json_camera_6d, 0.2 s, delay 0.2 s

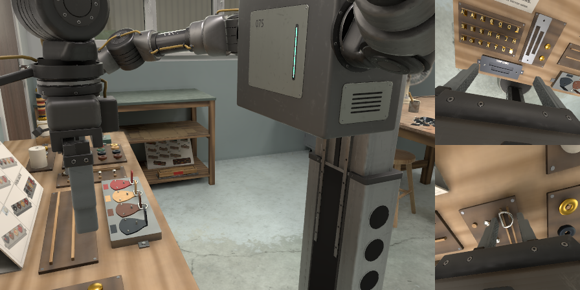R -502 81 1199, 0 96 29, -33 -27 90, 38. L -156 60 411, -1 96 29, -39 -27 88, 110. Base. Camera 450, 1 -96 -29
{"right": {"position": [-0.502, 0.081, 1.199], "rotation": [-0.943, 0.093, -0.321, -0.334, -0.275, 0.902], "gripper": 0.038}, "left": {"position": [-0.156, 0.060, 0.411], "rotation": [-0.921, 0.109, -0.375, -0.391, -0.270, 0.880], "gripper": 0.110}, "base": [0.000, 0.000, 0.000]}

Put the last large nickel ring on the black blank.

{"right": {"position": [-0.502, 0.082, 1.200], "rotation": [-0.943, 0.092, -0.321, -0.334, -0.274, 0.902], "gripper": 0.014}, "left": {"position": [-0.156, 0.060, 0.411], "rotation": [-0.920, 0.109, -0.375, -0.391, -0.270, 0.880], "gripper": 0.110}, "base": [0.000, 0.000, 0.000]}
